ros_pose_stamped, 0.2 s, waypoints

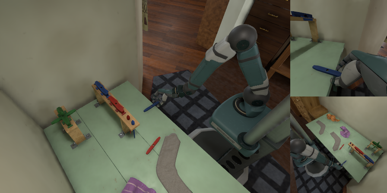R 426 336 14, 1 62 -79, 100 -2 0, 17, tips 15 24 124, 16 68 126, 7 43 74. Base. Camera -32 755 854, 50 -37 -78, -59 -81 0
pose: {position: {x: 0.4260, y: 0.3359, z: 0.0144}, orientation: {x: -0.674, y: -0.664, z: -0.232, w: 0.228}}
gripper: {position: 0.0168}
thumb: {thumb_x: 0.0148, thumb_y: 0.0237, thumb_z: 0.1244}
index: {index_x: 0.0155, index_y: 0.0678, index_z: 0.1255}
middle: {middle_x: 0.0066, middle_y: 0.0433, middle_z: 0.0741}
base: {forward: 0.0000, left: 0.0000, turn_left: 0.000}

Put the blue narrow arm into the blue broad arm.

pose: {position: {x: 0.4264, y: 0.3296, z: 0.0084}, orientation: {x: -0.676, y: -0.661, z: -0.232, w: 0.227}}
gripper: {position: 0.0156}
thumb: {thumb_x: 0.0148, thumb_y: 0.0253, thumb_z: 0.1245}
index: {index_x: 0.0154, index_y: 0.0680, index_z: 0.1256}
middle: {middle_x: 0.0066, middle_y: 0.0433, middle_z: 0.0735}
